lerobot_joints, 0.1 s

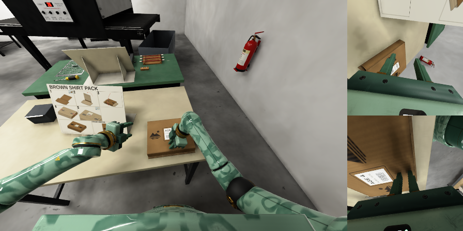R joints 25 -2 -30 89 71 -119 -22, 414 13 856, -5 41 -91, -99 -14 0, 16. L joints 14 56 -39 130 29 -59 -27, 445 214 956, 75 -28 -60, 58 -18 80, 50. Torso joints 390. Base. Head 0 49. Camera 125 0 1425, 66 0 -75, 0 -100 0
{"right_j1.pos": 24.9, "right_j2.pos": -2.3, "right_j3.pos": -29.6, "right_j4.pos": 88.8, "right_j5.pos": 71.0, "right_j6.pos": -119.1, "right_j7.pos": -21.7, "right_grip.pos": 15, "left_j1.pos": 13.6, "left_j2.pos": 56.3, "left_j3.pos": -39.0, "left_j4.pos": 129.9, "left_j5.pos": 28.9, "left_j6.pos": -58.7, "left_j7.pos": -27.4, "left_grip.pos": 46, "t1.pos": 390.2, "forward.pos": 0.0, "left.pos": 0.0, "turn_left.pos": 0.0, "pan.pos": -0.1, "tilt.pos": 48.8}

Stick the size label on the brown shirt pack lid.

{"right_j1.pos": 25.4, "right_j2.pos": -2.1, "right_j3.pos": -29.6, "right_j4.pos": 90.7, "right_j5.pos": 73.3, "right_j6.pos": -122.4, "right_j7.pos": -18.6, "right_grip.pos": 15, "left_j1.pos": 13.6, "left_j2.pos": 56.3, "left_j3.pos": -38.9, "left_j4.pos": 130.1, "left_j5.pos": 29.0, "left_j6.pos": -58.9, "left_j7.pos": -27.2, "left_grip.pos": 46, "t1.pos": 389.7, "forward.pos": 0.1, "left.pos": -0.1, "turn_left.pos": 0.0, "pan.pos": -0.1, "tilt.pos": 48.8}
